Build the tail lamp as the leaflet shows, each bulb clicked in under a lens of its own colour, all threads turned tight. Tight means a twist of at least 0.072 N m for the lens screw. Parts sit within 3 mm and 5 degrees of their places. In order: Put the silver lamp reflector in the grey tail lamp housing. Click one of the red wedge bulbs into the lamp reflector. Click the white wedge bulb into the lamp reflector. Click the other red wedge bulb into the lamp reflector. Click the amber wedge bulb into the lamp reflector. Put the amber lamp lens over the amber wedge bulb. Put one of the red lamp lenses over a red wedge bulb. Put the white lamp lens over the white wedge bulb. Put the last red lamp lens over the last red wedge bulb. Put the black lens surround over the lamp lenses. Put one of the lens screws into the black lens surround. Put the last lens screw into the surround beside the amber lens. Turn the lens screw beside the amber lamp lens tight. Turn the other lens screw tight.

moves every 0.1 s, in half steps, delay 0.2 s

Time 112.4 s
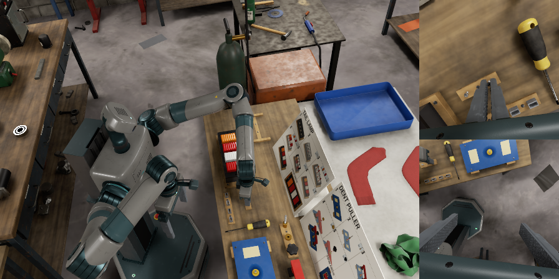C549 R450779409500600500474500404128e391752363 L511878483500600500479500402007e504783563

L484390543500472500500
L478410562500444500500
L471440581500420500500
L470464593499406502500e463452581
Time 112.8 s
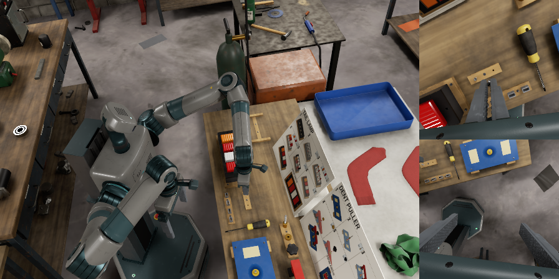C549 R450779409500600500474500404128e391752363 L508860489501600500494500400007e499771572

L467486601499400502500e461458582
L465498600499396502500
L466514598502396501500
L468526591501400503500
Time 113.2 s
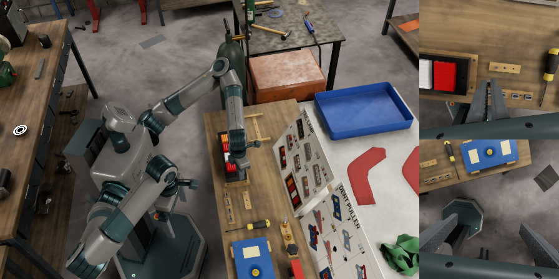C549 R450779409500600500474500404128e391751363 L503856506501600499552499415007e491763587

L478540562501424503500
L487546534500452500500
L494534511500478500500e504506493
L497516501
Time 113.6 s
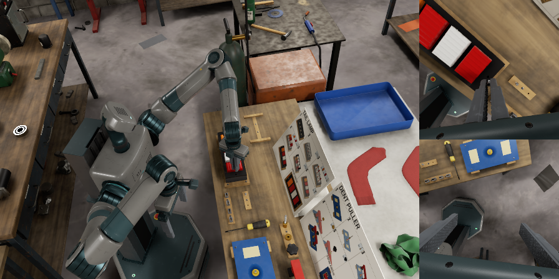C549 R450778409500600500474500404128e391751363 L499862519500600500587500450007e488762597

L498502499500498500500
hold
hold
hold
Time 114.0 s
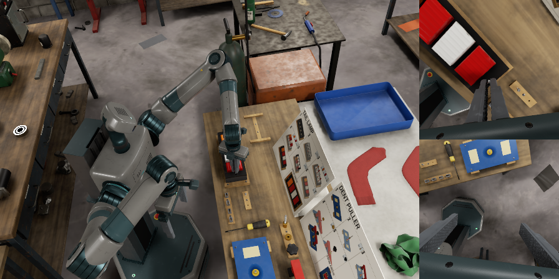C549 R450779409500600500474500404128e391752364 L498865519500600500589500453007e488762596

hold
hold
L498500499
hold
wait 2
